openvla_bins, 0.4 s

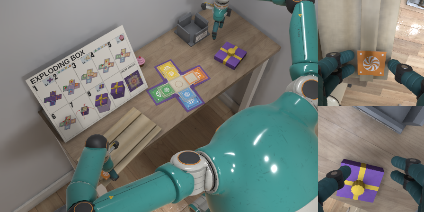R 258 -338 1537, 2 53 85, 33 -80 49, 57, tips 0 -38 145, 12 37 146, -12 37 146. L -196 244 1272, -1 51 86, 76 56 -33, 47, tips 0 33 145, 12 -32 147, -12 -32 147. Base. Camera 2021, 0 -52 -85

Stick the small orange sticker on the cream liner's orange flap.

128 128 128 128 128 128 117 128 128 128 128 128 128 128 128 128 128 128 128 128 128 128 73 128 124 128 128 133 128 128 132 128 128 128 128
